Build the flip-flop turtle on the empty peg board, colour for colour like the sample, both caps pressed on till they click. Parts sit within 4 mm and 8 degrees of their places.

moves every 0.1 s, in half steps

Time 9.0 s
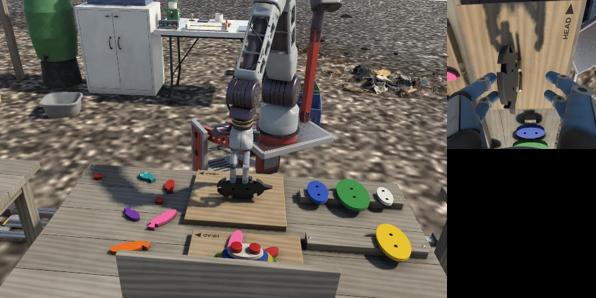C530 R512662500500600500509500600083t518450647i518549646m482549646r482451646e539532562

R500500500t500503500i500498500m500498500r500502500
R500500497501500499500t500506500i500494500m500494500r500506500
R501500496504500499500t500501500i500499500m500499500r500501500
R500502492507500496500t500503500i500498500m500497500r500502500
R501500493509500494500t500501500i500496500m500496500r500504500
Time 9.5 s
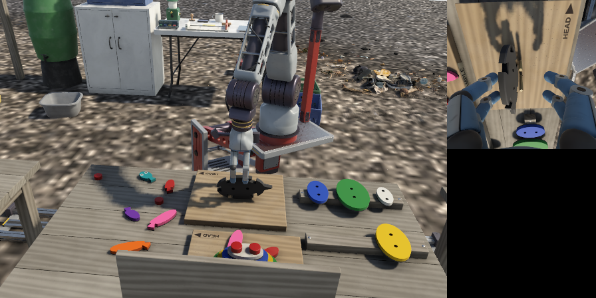C530 R513662499501600503509497600076t518454647i518546647m482546646r482454646e538533560

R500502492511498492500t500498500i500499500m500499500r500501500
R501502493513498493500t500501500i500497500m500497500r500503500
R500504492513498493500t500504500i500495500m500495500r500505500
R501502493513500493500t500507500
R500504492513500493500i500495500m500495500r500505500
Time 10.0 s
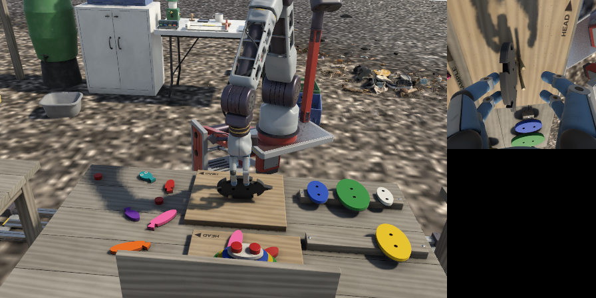C530 R513662498508599513508486599066t518458647i518540646m482540646r482459646e536536553

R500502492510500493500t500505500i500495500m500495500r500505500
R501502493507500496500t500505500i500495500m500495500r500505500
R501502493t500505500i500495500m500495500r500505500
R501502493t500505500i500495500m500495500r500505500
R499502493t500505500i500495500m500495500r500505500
